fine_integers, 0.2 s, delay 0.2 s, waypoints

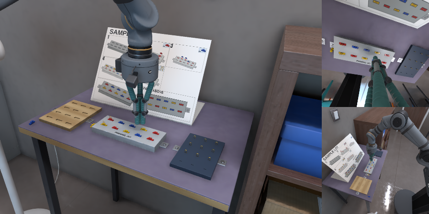R 635 -109 63, 0 0 -100, 86 -50 0, 2. Base. Camera 84 -426 441, 81 36 -46, 43 -90 4
63539,-10949,6316,27206,15657,-28,228,0,0,0

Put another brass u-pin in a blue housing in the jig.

65422,-3840,6306,27150,15813,38,3,-6,-24,1
